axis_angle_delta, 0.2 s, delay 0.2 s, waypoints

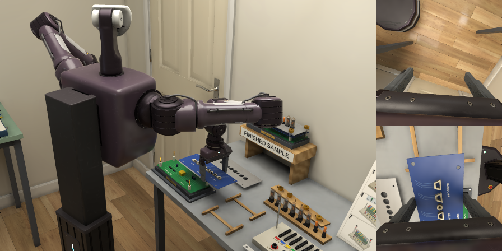R 382 -183 911, 0 -1 -100, -96 27 0, 99. L 343 508 967, 0 0 -100, 0 100 0, 110. Base. Camera -716 -944 1741, 70 57 -42, 63 -77 1

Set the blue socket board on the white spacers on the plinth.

right position: -0.3 10.2 0.1; rotation: 0.99 -0.11 0.08 0.3; gripper: 8.8
left position: 0.0 0.0 -0.1
base: 0.0 0.0 0.0
